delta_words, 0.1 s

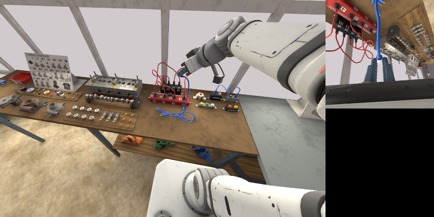R 82 266 429, -46 75 48, -73 0 -69, 11. Base. Head 10 50. Camera 672, 0 77 64, 100 0 0

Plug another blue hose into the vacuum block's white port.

R right 15 up 58 near 6 tipaway 0 close 11 B500500500 E500500
